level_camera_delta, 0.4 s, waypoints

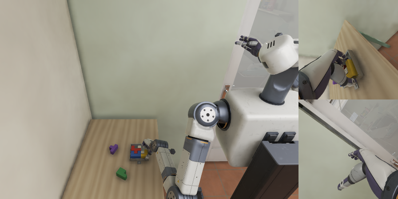R 524 294 1028, -81 -7 58, 58 -2 81, 96, tips 15 -12 123, 21 106 124, 4 106 125, -13 107 122, -28 104 102. L -1 944 752, -44 90 -1, 3 1 -100, 48, tips 15 -4 124, 15 -89 126, 6 -44 66, -10 -40 58, -22 -41 53. Camera 984, 1 57 82, 100 -2 0

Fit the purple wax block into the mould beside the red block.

L500495500499500500501t500500500i500500500m500500507r500500506l501502506
